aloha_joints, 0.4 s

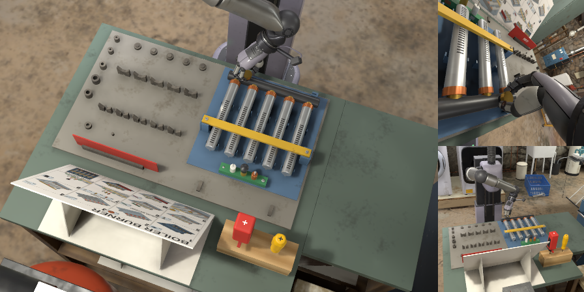R joints 110 0 65 112 86 94 -26, 371 59 77, -3 -2 -100, 69 -72 -1, 19, tips 13 23 104, 20 53 105, 6 56 105, -9 36 47. Torso joints 819. Base. Camera 1118 201 1344, -37 -11 -92, -33 94 3
[1.918, -0.006, 1.133, 1.950, 1.496, 1.637, -0.456, 0.23, 0.013, 0.023, 0.104, 0.020, 0.053, 0.105, 0.006, 0.056, 0.105, -0.009, 0.036, 0.047, 0.819, 0.000, 0.000, 0.000]

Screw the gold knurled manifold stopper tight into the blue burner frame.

[1.824, -0.070, 1.129, 1.528, 2.035, 1.764, 0.190, 0.04, 0.017, 0.053, 0.091, 0.018, 0.039, 0.100, 0.005, 0.040, 0.099, -0.009, 0.036, 0.047, 0.819, 0.000, 0.000, 0.000]
